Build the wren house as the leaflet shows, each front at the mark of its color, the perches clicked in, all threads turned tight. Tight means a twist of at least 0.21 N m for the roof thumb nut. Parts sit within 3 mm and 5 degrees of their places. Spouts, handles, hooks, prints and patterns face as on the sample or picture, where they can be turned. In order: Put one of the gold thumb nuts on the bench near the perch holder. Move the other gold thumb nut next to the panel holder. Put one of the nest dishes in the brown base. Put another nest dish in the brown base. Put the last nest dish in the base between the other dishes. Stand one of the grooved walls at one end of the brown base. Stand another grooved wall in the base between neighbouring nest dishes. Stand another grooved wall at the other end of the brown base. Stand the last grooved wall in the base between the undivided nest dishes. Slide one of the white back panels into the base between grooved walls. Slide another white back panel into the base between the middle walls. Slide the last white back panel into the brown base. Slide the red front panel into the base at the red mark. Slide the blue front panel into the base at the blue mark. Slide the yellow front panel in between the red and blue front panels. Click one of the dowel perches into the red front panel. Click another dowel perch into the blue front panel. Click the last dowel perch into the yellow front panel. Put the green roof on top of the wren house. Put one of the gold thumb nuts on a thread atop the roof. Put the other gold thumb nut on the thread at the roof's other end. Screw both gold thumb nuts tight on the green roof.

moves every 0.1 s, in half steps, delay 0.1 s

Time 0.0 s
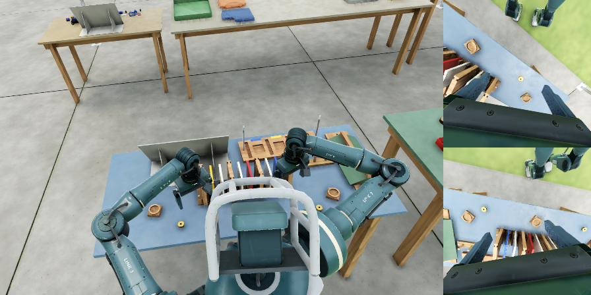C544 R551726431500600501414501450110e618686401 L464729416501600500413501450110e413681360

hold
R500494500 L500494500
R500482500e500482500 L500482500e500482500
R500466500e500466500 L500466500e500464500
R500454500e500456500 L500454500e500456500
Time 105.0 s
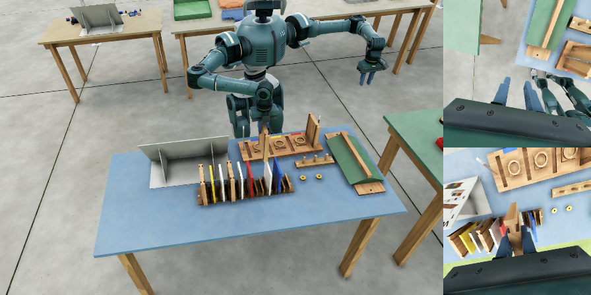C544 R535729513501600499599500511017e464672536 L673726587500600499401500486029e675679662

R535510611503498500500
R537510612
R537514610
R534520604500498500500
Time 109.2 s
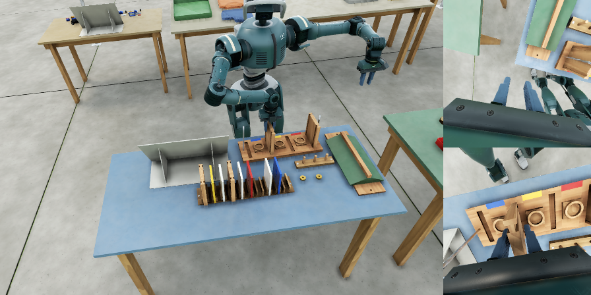C544 R549770555501600500599499513029e482693530 L673726587500600499401500486029e675683662

Re496518499 Le501528493
Re497516500 Le500528494
R500500500e497516500 Le500526494
Re497516500 L500502500e500522494
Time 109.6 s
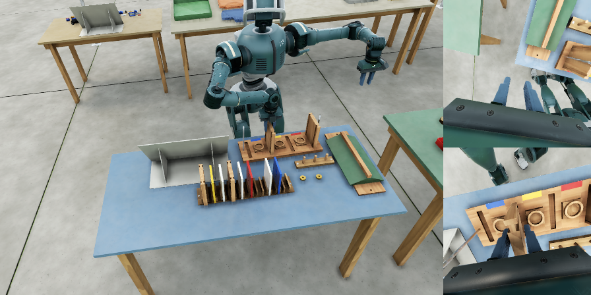C544 R549770555501600500599499513029e481697530 L673726587500600499401500486029e675689661

R501500498 Le500516494
R500502500 L500502500
R500502500499500502500
hold
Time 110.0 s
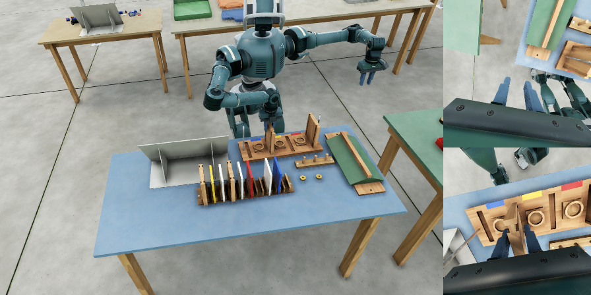C544 R549769555500600500599500513029e481698530 L673726587500600499401500486029e675691660

hold
hold
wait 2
R500490500
R500478500
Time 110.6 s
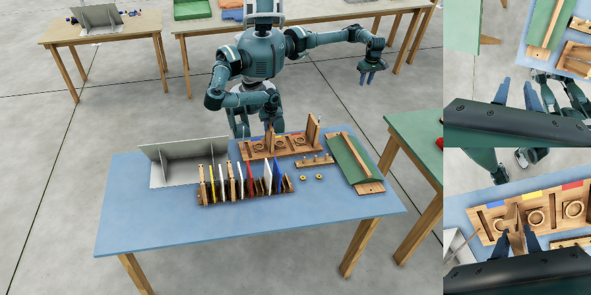C544 R549769555500600499599500513029e481698530 L673726587500600499401500486029e675691660

R500456500
R500438500500500500504
R498424499
R500424500
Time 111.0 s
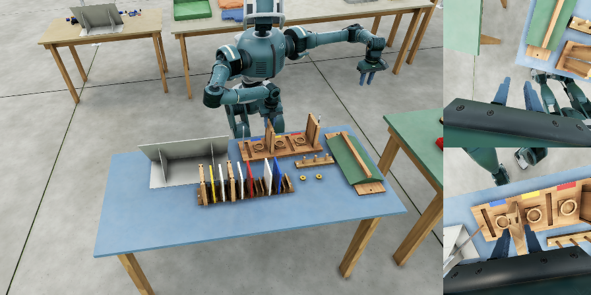C544 R549758555500600499599500513033e479691531 L673726587500600499401500486029e675691660

R500452500
hold
R500500500
hold
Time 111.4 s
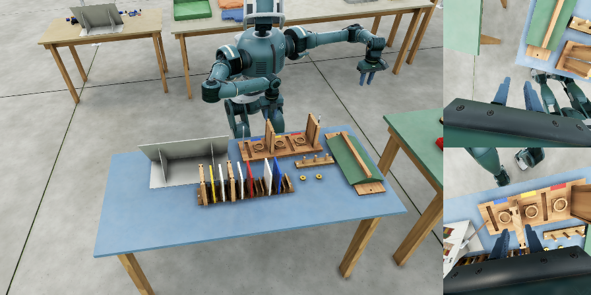C544 R549750555500600499599500513033e478688531 L673726587500600499401500486029e675691660

L500498500
R500492500e499488502 L500490500e501494498
R500474500e499474502 L500474500e503482497
R500458500e497462500 L500460500e500466497
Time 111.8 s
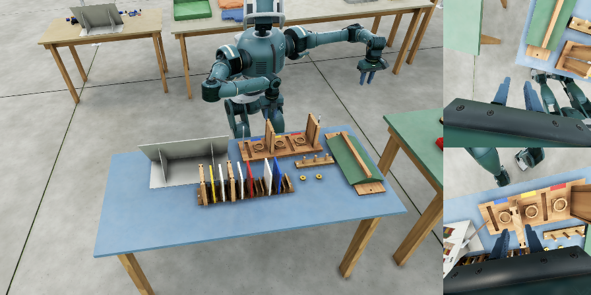C544 R549747555500600500599500513033e478686531 L673723587500600499401500486029e675689660

R500456500e497460500 L500456500e500460497
R500464500e500466500 L500462500e501464498
R500462500e500462500 L500462500e500462500
R500462500e499462502 L500464500e501462498
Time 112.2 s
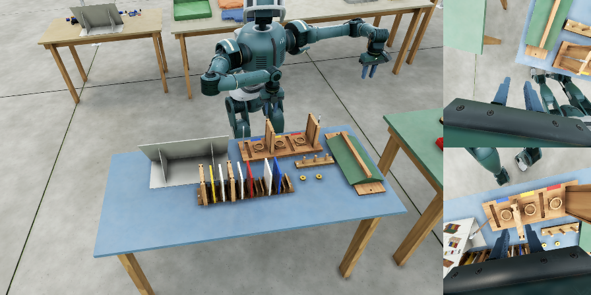C544 R549738555500600499599500513033e478677531 L673714587500600499401500486029e675681660

R500468500e500468500 L500468500e500468500
R500478500e500472500 L500476500e502472501
Re501482498 Le500480503
hold
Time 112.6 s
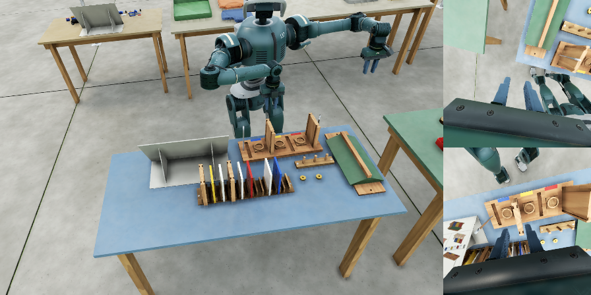C544 R549733555500600500599500513033e478671531 L673709587500600499401500486029e675675660

R500500500
hold
hold
B500499500
B498494501
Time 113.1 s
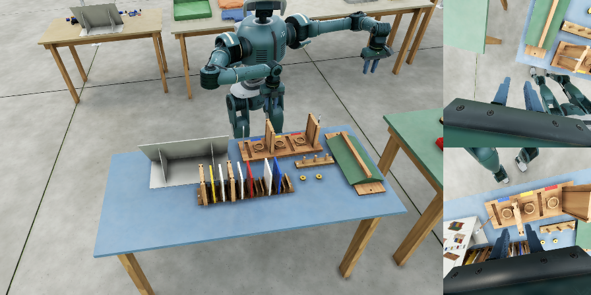C544 R549733555500600500599500513033e478671531 L673709587500600499401500486029e675675660

B495486502
B492479503
B491476504
B493479504
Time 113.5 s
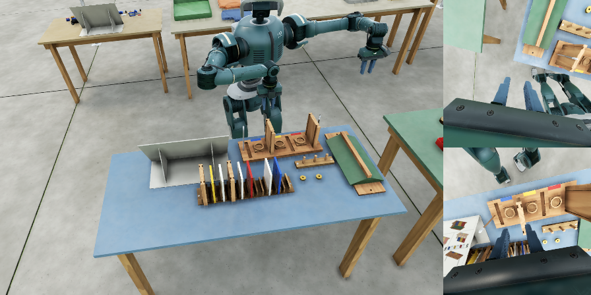C544 R542733555500600499599500514033e471671530 L666709587500600499401499485029e667675660

B496486503
hold
hold
hold
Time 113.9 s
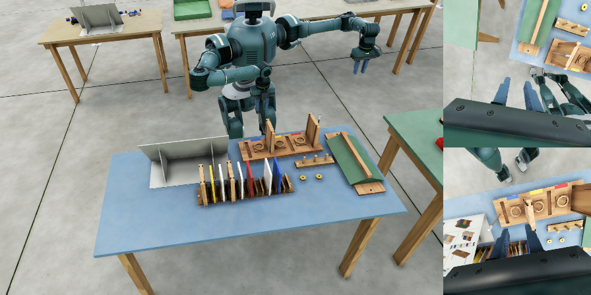C544 R537733554500600500599500514033e468671529 L661709587500600499401500485029e663675660

hold
hold
hold
hold
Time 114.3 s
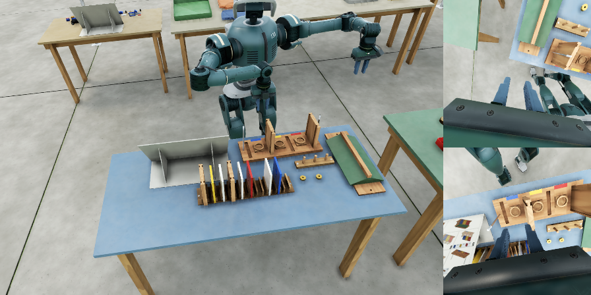C544 R538733554500600499599500514033e468671529 L662709587500600499401500485029e663675660

hold
B499497500
B496489500
B493481500
B491477500
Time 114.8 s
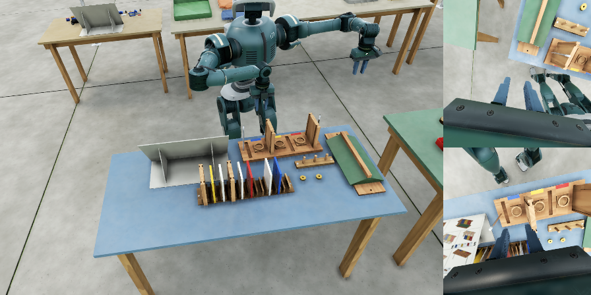C544 R534733553500600499599500514033e464671528 L658709586499600499401499485029e658675660

B491477499
B493483499
B497492500
hold
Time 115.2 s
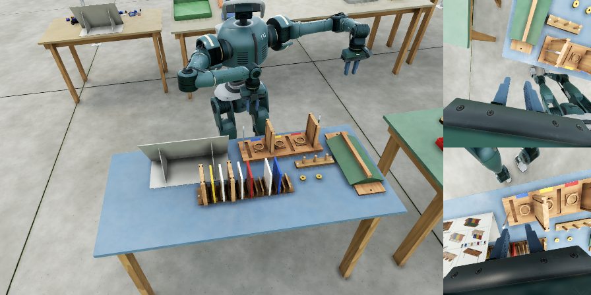C544 R525733553501600500599500514033e455671528 L648709585500600499401500485029e650675659

hold
hold
hold
hold
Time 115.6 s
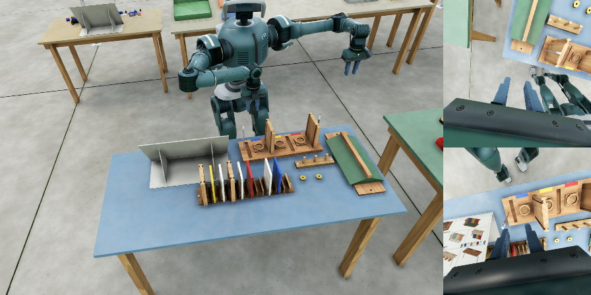C544 R526733553500600500599500514033e456671528 L649709586500600499401500485029e651675659

hold
hold
B501503500
B504510500
